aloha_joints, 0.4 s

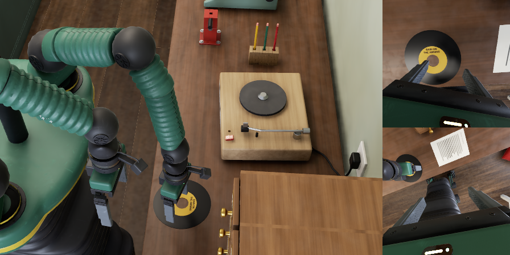R joints -18 -5 2 138 0 47 20, 306 -111 338, 0 0 -100, 0 -100 0, 110. L joints -22 56 -1 113 5 11 6, 409 70 61, 0 1 -100, -17 -99 -1, 88. Torso joints 755. Camera 613 -745 1417, -13 63 -77, 98 20 0
[-0.377, 0.973, -0.026, 1.979, 0.082, 0.193, 0.111, 0.80, -0.314, -0.082, 0.030, 2.410, 0.001, 0.813, 0.343, 1.00, 0.755]

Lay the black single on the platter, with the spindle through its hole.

[-0.398, 1.017, -0.018, 1.964, 0.092, 0.159, 0.125, 0.80, -0.314, -0.082, 0.031, 2.411, 0.002, 0.813, 0.343, 1.00, 0.755]
